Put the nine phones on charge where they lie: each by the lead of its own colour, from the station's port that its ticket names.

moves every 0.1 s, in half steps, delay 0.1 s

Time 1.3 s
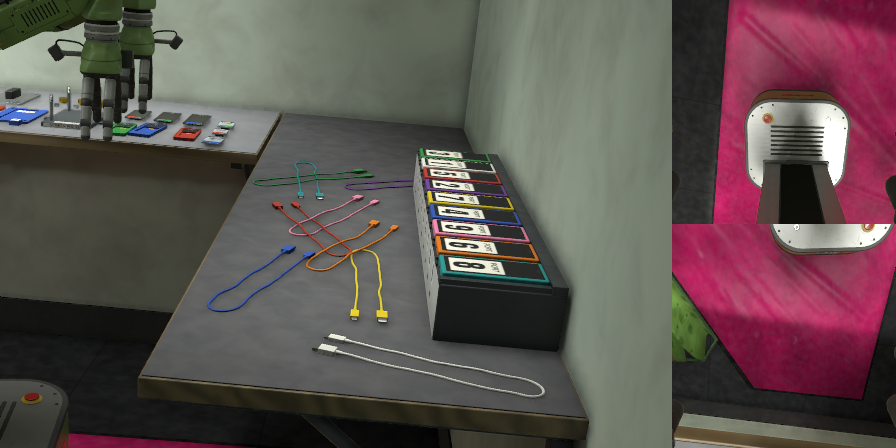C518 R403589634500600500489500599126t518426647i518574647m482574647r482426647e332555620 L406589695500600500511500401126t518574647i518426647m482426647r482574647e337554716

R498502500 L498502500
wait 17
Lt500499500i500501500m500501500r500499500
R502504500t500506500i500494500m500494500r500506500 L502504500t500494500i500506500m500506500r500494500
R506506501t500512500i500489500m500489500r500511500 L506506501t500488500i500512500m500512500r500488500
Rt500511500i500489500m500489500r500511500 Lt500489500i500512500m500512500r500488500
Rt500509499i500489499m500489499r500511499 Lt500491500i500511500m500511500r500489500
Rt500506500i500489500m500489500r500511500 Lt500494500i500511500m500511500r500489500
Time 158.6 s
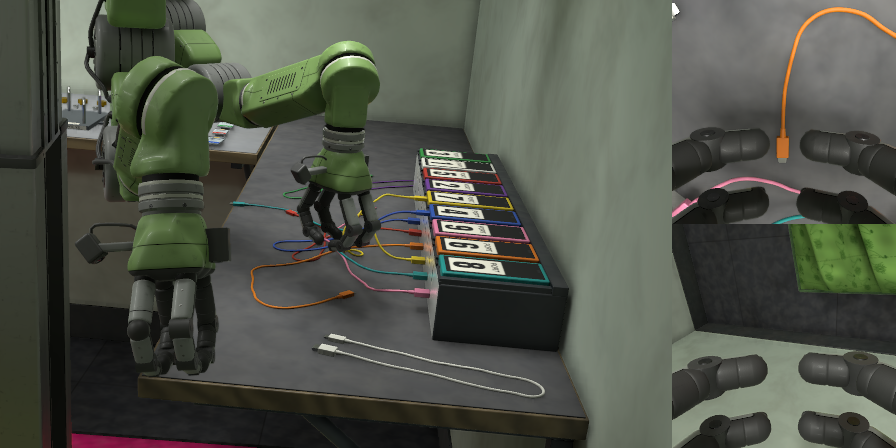C518 R471599426512591461510538592015t518484630i518516630m482515630r482484630e443575518 L508612551500600500433500574015t518515631i518484631m482484631r482515631e457567605

L498562502
L498540502
L498516502
L498504502
hold
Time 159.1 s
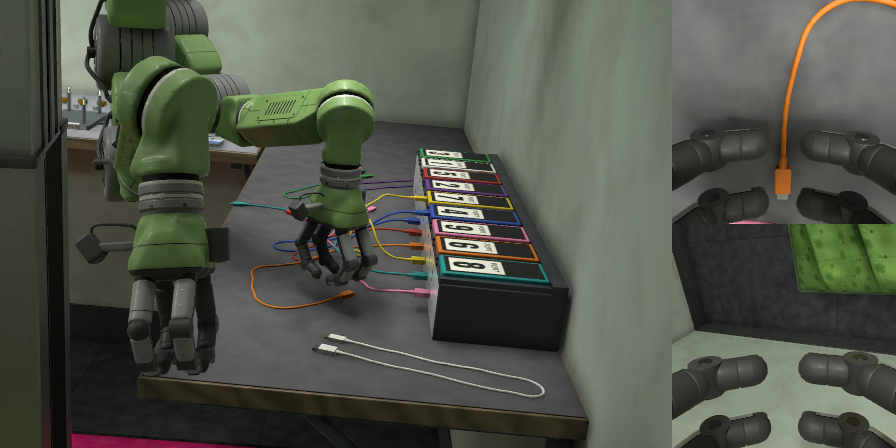C518 R471599426512591461510538592015t518484630i518516630m482515630r482484630e443575518 L508623551500600500433500574015t518515631i518484631m482484631r482515631e455572606

L498502502500498500500
hold
L498500500500500500500
L498506500
L496518500
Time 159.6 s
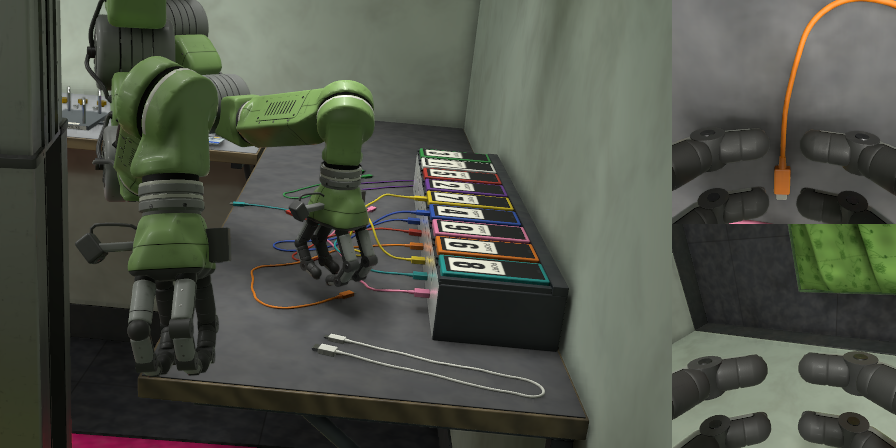C518 R471599426512591461510538592015t518484630i518516630m482515630r482484630e443575518 L508623551500600500432500574015t518515631i518484631m482484631r482515631e455572606

L496528500
L498532498500498500500
L496532498
L496526500
L498518502
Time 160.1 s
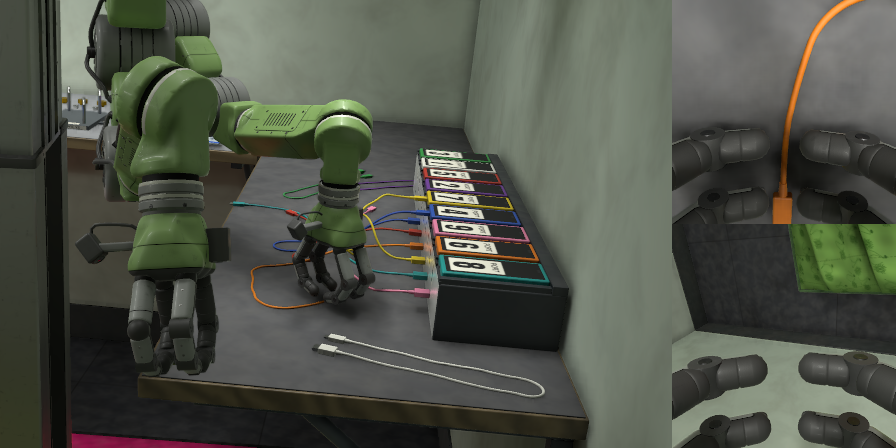C518 R471599426512591461510538592015t518484630i518516630m482515630r482484630e443575518 L508630550500600500432500573015t518515631i518484631m482484631r482515631e455573606

L498512502
L498508502
hold
hold
Lt500495500i500505500m500505500r500495500
hold
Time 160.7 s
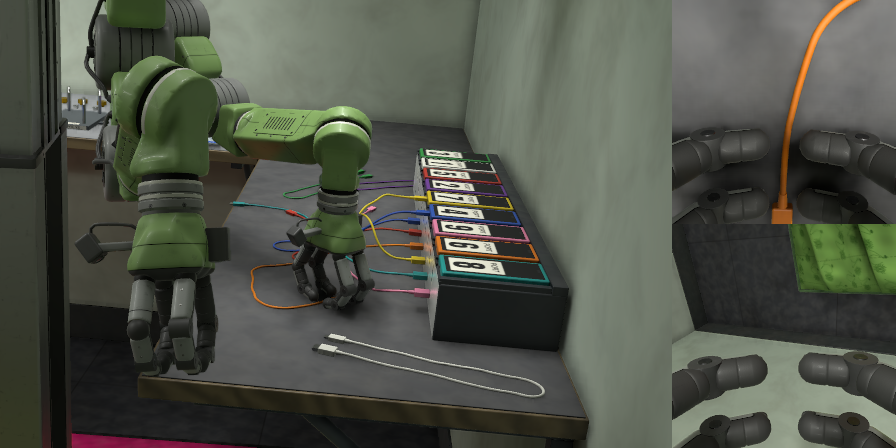C518 R471599426512591461510538592015t518484630i518516630m482515630r482484630e443575518 L508632550500600500432500573015t518515630i518485630m482484630r482515631e455573607

Lt500495500i500505500m500505500r500495500
Lt500497500i500505500m500505500r500495500
Lt500497500i500505500m500505500r500495500
Lt500497500i500505500m500505500r500495500
Lt500497500i500505500m500505500r500498500
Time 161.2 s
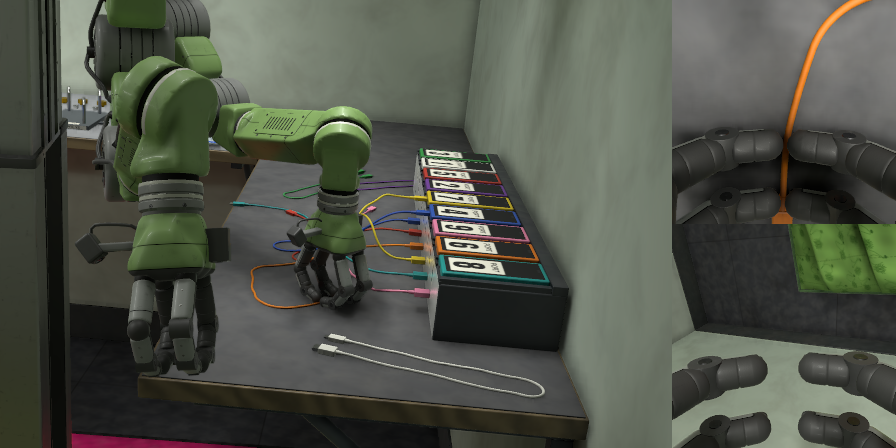C518 R471599426512591461510538592015t518484630i518516630m482515630r482484630e443575518 L508632550500600500432500573001t518509630i518492630m482491631r482508630e455573607

Lt500496500i500505500m500499500r500501500
Lt500496500i500505500m500499500
Lt500500499i500501499m500501499r500499499
Lt500497497i500506496m500507497r500494497
Lt500496496i500508495m500508496r500492496
Li500507496r500494497
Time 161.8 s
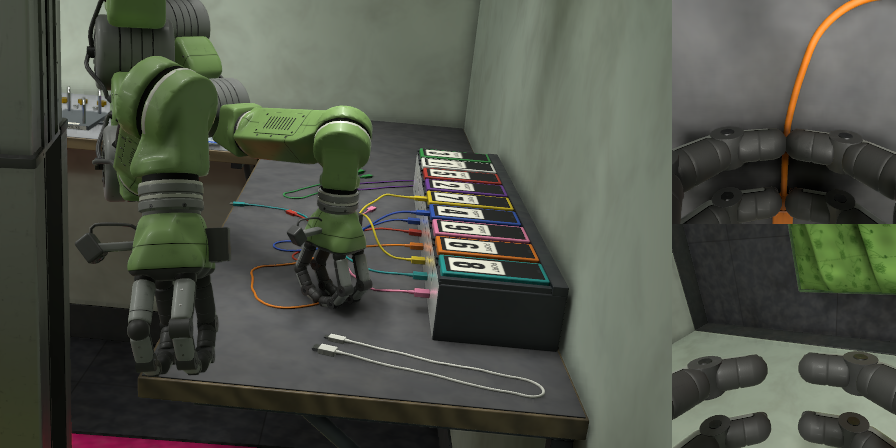C518 R471599426512591461510538592015t518484630i518516630m482515630r482484630e443575518 L508632550500600500432500573000t518508631i518494631m482492631r482508630e455573607

Lt500496498m500506497
L496504502
hold
L496500502
L496492502
L498484502r500493497
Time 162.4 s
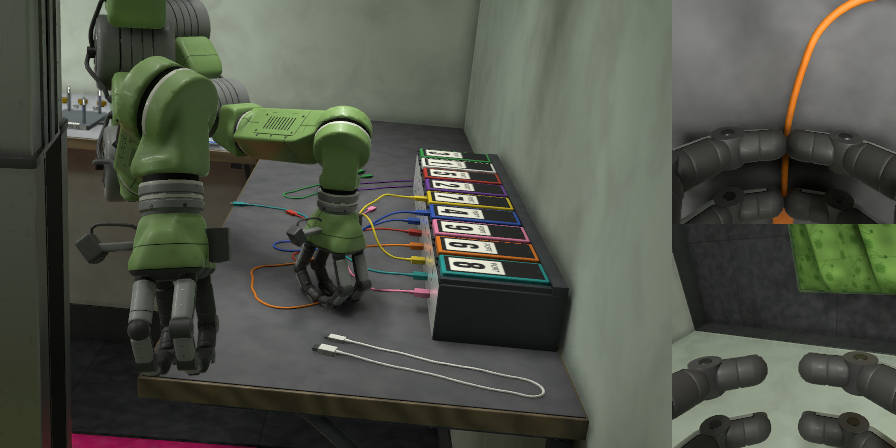C518 R471599426512591461510538592015t518484630i518516630m482515630r482484630e443575518 L508632550500600500432500573000t518508631i518494631m482493630r482508630e455573607

L498480502t500495497i500508495m500507496r500493496
L498478502i500509495m500508496r500492496
L498478500t500494496m500509495r500491495
L498484500i500510494m500510495r500490495
Lt500493496i500511493m500511494r500490494
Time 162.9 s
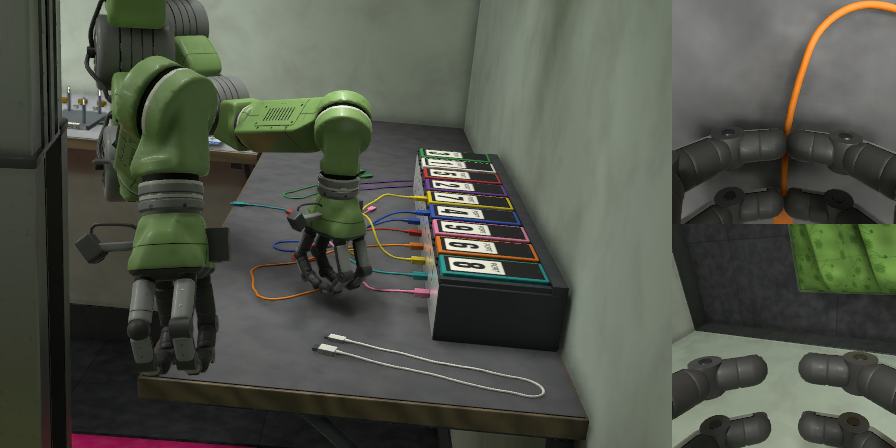C518 R471599426512591461510538592015t518484630i518516630m482515630r482484630e443575518 L508626550500600500432500573000t518508631i518494631m482493631r482508631e455573607

L498500502t500492495m500511493r500489493
Li500512492m500512492r500488492
Li500513492m500513492r500487492
Lt500492494
L500490502498508500500t500491494i500515490m500514491r500486491
L504468504498522502500t500490493m500515490r500485490
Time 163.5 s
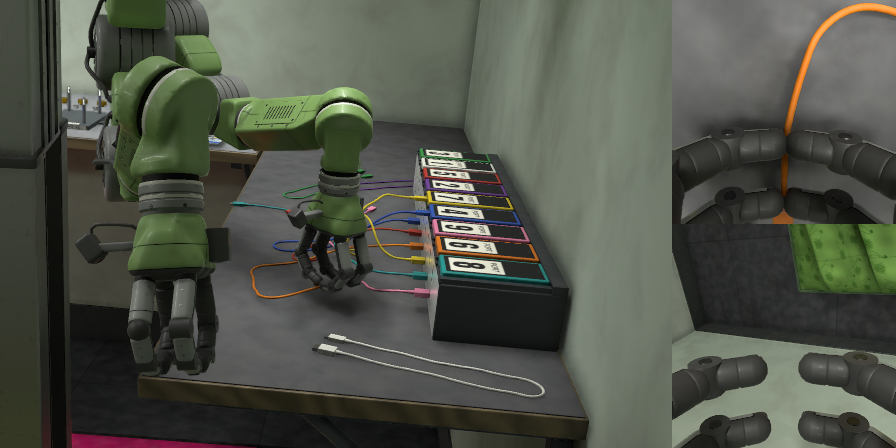C518 R471599426512591461510538592015t518484630i518516630m482515630r482484630e443575518 L508625550500600500432500573000t518507631i518494631m482493631r482508631e455572606

L509444505498536502500i500516489r500484490
L513424507498548502500t500489492i500517488m500516489r500483489
L519420510500558504500m500517488r500483488
L527428511501560506500t500488492i500518487m500518488r500482488
L540454516500556504500t500488491i500519486m500519487r500481487
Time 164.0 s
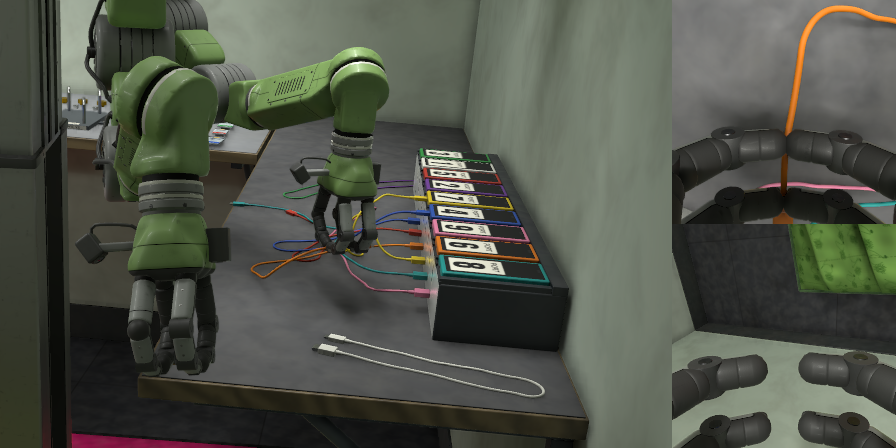C518 R471599426512591461510538592015t518484630i518516630m482515630r482484630e443575518 L511609552497600499463500593000t519507631i518494631m482493631r482508631e459566605

L554488521500552504500t500487491i500520486m500519486
L556516521500540504500i500521485m500520486r500480486
L550528515500526502500t500486490i500521484m500521485r500479485
L537528508500512500500i500522483m500522484
L526518503500504498500t500485489r500478484
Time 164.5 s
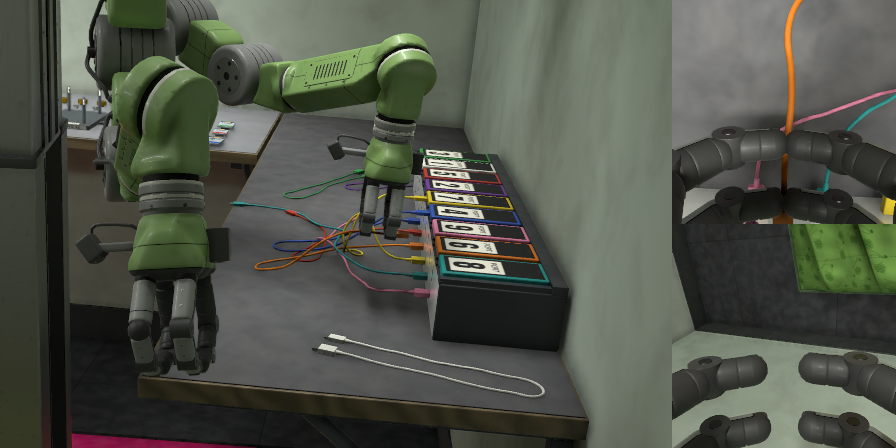C518 R471599426512591461510538592015t518484630i518516630m482515630r482484630e443575518 L525607556493600501503499600000t519507631i518494631m482493631r482508631e469558603

L514508501i500523482m500523483r500477483
Lt500484488i500524481m500524482r500476482
Li500524480m500524481
Lt500483487i500525480m500525481r500475481
Li500526479m500525480r500475480
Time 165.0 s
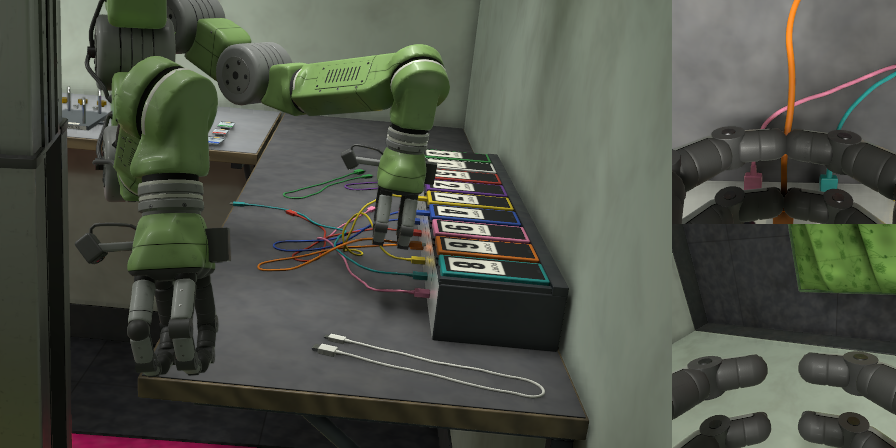C518 R471599426512591461510538592015t518484630i518516630m482515630r482484630e443575518 L529609556494600501505499600000t519507631i518494631m482493631r482508631e472557602

Lt500482486i500526478m500526479r500474479
hold
Lt500482485i500527477m500527478r500473478
Lt500481485i500528476m500528477r500472477
Lt500481484i500528475m500528476
Li500529474m500529475r500471476
Lt500480484r500471475
Lt500480483i500530473m500530474r500470474
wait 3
L504502504
L510504503500500502500
L512504503500502504500
L512504503
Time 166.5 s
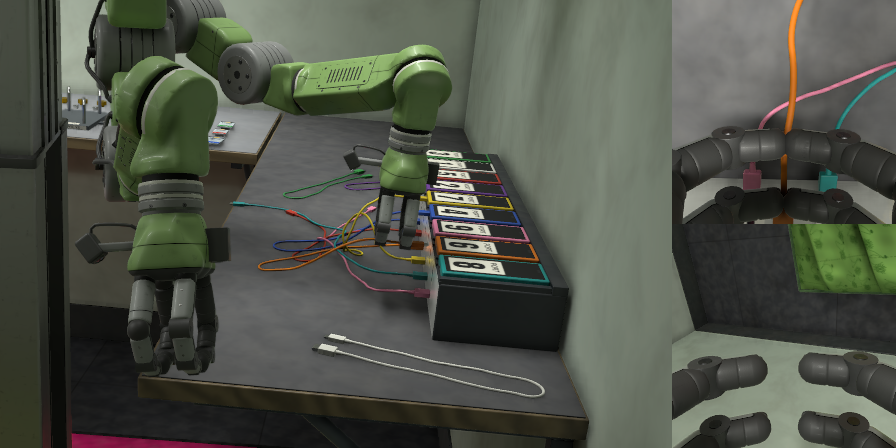C518 R471599426512591461510538592015t518484630i518516630m482515630r482484630e443575518 L530609556493600501505499600000t519506631i518494631m482493631r482508630e473556602

L508502501
L506500501
L506500501
L508500501
L512500501
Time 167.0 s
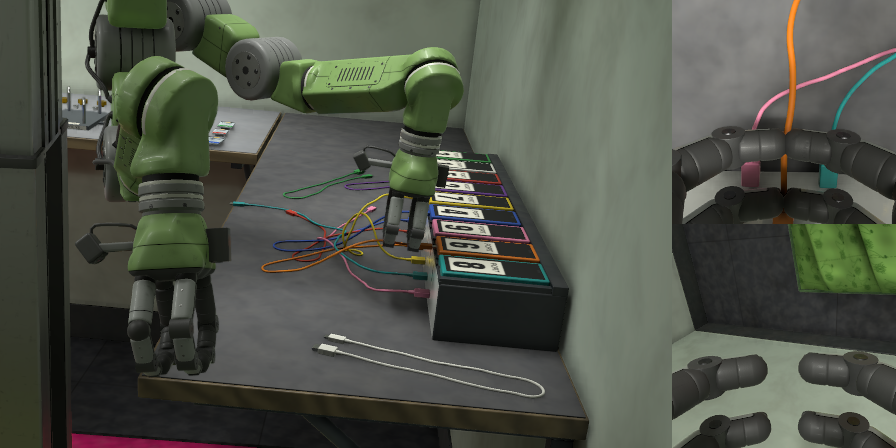C518 R471599426512591461510538592015t518484630i518516630m482515630r482484630e443575518 L533610556492600501506499600000t519506631i518494631m482493631r482508630e476554601

L518500500
L522500502
L522498502
hold
L516498502
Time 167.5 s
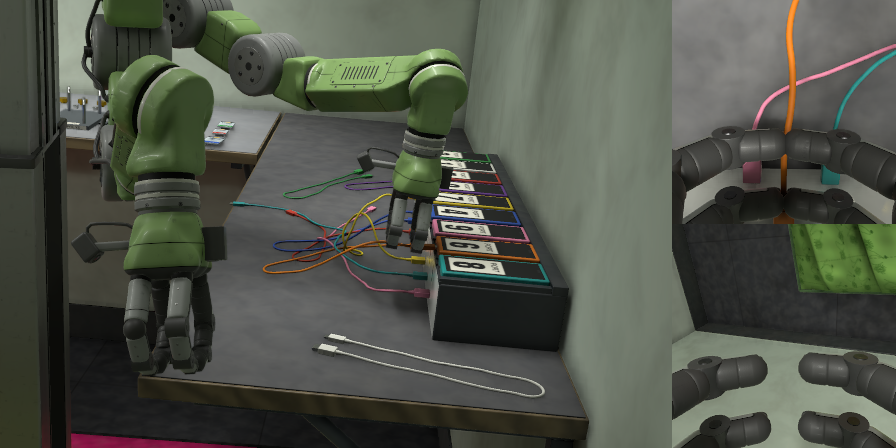C518 R470599426512591461511538592015t518484630i518516630m482515630r482484630e443575518 L534610556491600501506499600000t519506631i518494631m482493631r482508631e478553600

L502500504
L494500505
L494502503
L494500503
L494500503
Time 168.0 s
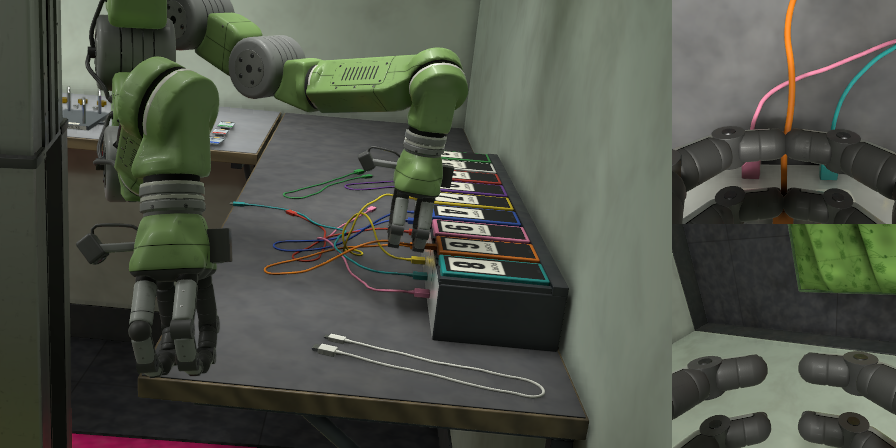C518 R471599426512591461510538592015t518484630i518516630m482515630r482484630e443575518 L534610556492600501506499600000t519506631i518494631m482493631r482508631e477554601

hold
hold
hold
hold
hold
L496500502
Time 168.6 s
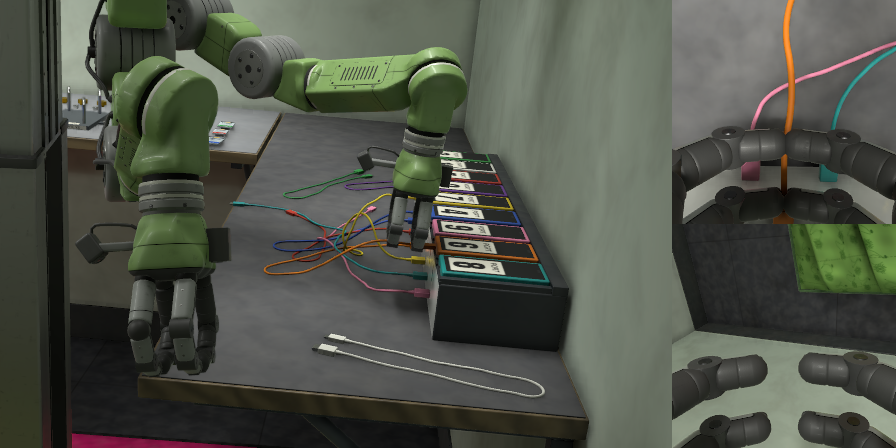C518 R471599426512591461510538592015t518484630i518516630m482515630r482484630e443575518 L534610556492600501506499600000t519506631i518494631m482493631r482508631e477554601

hold
hold
R514500521502490502500
R534500539506480501500 Lt500486488i500522481m500522482r500477482
R552500557508472503500 L494496501t500498496i500505494m500506494r500493494
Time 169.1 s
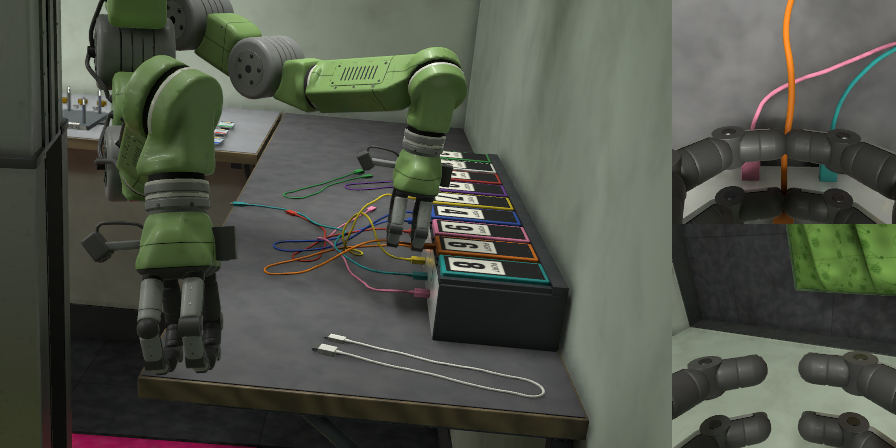C518 R473599429513592463505537593015t518484630i518516630m482515630r482484630e443575519 L534609556492600501506499600000t519506631i518494631m482493631r482508631e476554601

R563500568509464505500 L492488503t500508499i500492499m500493499r500506499
R570500574509462505500 L486474505t500509500i500490500m500491500r500508500
R570500576511460505500 L479460510t500509501i500489501m500490500r500510500
R570502578511460505500 L471460531t500504501i500494501m500495501r500506501
R572502577511462505500 L465468556502500500500i500498500r500502500
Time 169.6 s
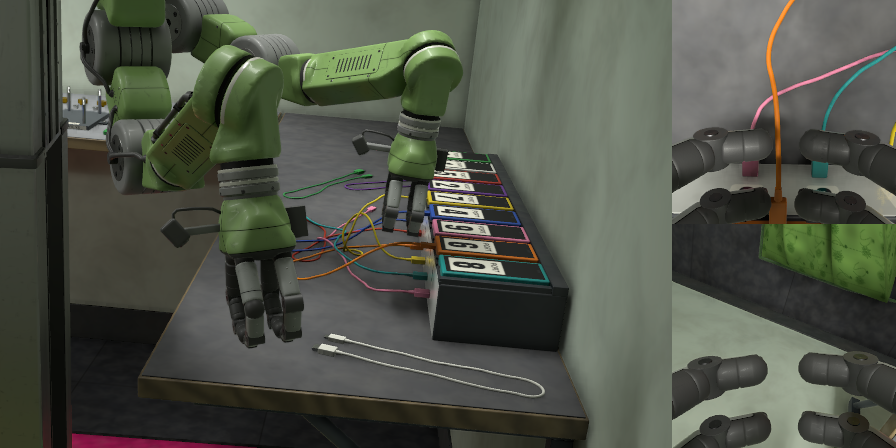C518 R492599448519595476472529592015t518484630i518516630m482515630r482484630e445574523 L531603558492600501506499600015t519516630i518485630m482484630r482515630e475553602

R570500580509462507500 L464484580506500499500t500499500
R564500582507460509500 L465496598506500499500m500501500
R557500589507460509500 L468502604506500499500
R551500591507462507500 L470502605506500499500
R545500592507462507500 L470504605508500501500
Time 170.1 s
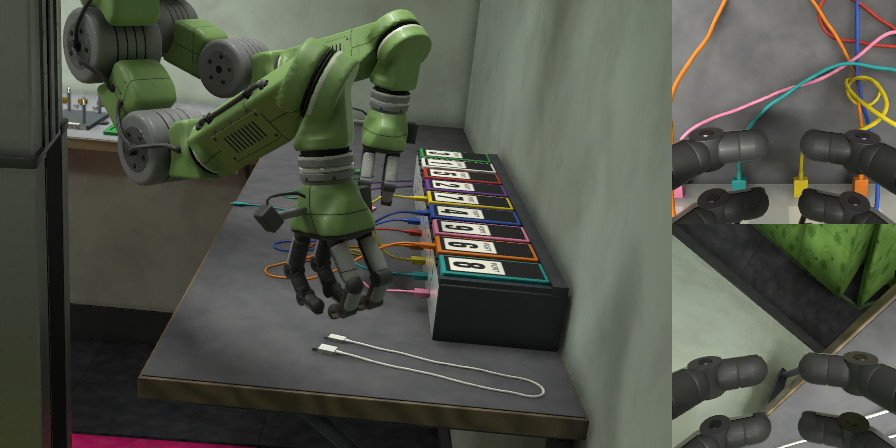C518 R510599471516598489439519577015t518484630i518516630m482515630r482484630e449571527 L522599581494600504506496600016t519516630i518484630m482484630r482516630e463557615

R540502597507462509500 L472504605508500501500
R534502599505462510500 L474504607508500499500
R530502600503462510500 L479504609508500499500
R524500604503462510500 L481504610
R518500605503462510500 L483504608506500499500
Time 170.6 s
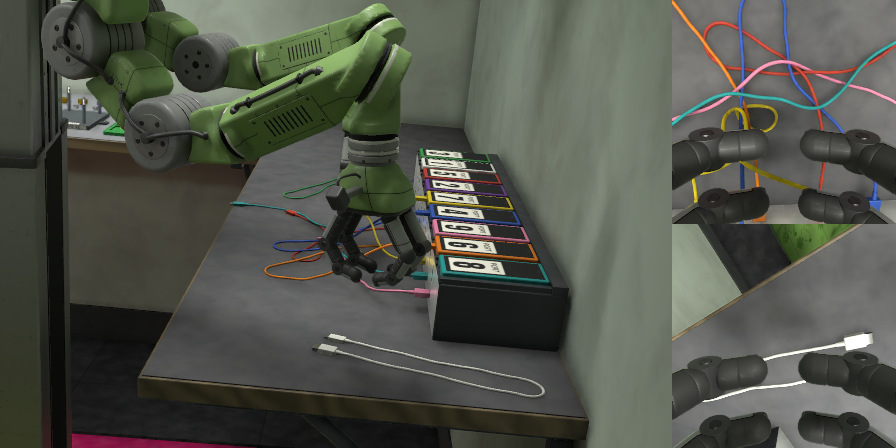C518 R520599498509600498414509550015t518484630i518516630m482515630r482484630e451567532 L516599610495599510506491599016t519515630i518484630m482484630r482516630e450558628

R512502605503462510500 L485504608508502499500
R510502605501462510500 L487504610508502499500
R508502606501462506500e503490510 L489504610508500499500e476486520
R504502606500462504500 L491504609508500499500e484494518
R500502604500464502500 L491504609508500499500
